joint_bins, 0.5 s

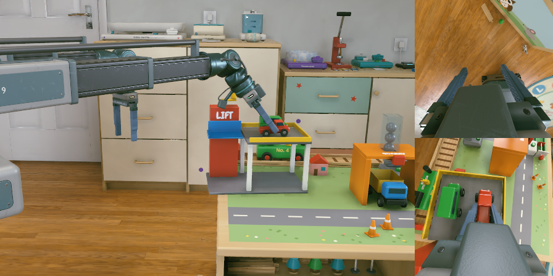R joints -4 184 184 -28 -64 50, 928 -207 694, 46 -38 -80, -64 -77 0, 29. L joints 0 99 104 0 -90 0, 654 167 646, 0 0 -100, 0 -100 0, 80. Torso joints 396. Camera -105 -1014 1012, 66 70 -26, 73 -69 1

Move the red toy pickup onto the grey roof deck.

130 131 131 137 123 123 74 128 128 128 128 128 128 255 128
